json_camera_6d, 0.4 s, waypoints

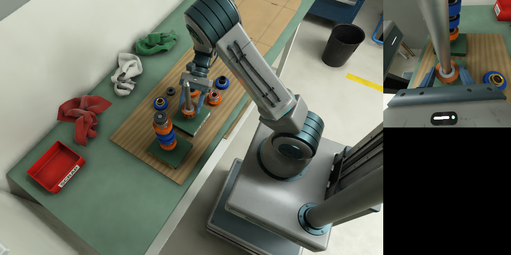R -8 -72 946, -26 94 21, -92 -31 24, 56. Base. Camera 1693, -6 -49 -87
{"arm": {"position": [-0.008, -0.072, 0.946], "rotation": [-0.288, 0.134, -0.948, -0.922, -0.306, 0.236], "gripper": 0.056}, "base": [0.000, 0.000, 0.000]}

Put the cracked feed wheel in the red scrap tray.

{"arm": {"position": [-0.011, -0.097, 0.902], "rotation": [-0.287, 0.136, -0.948, -0.922, -0.307, 0.235], "gripper": 0.046}, "base": [0.000, 0.000, 0.000]}
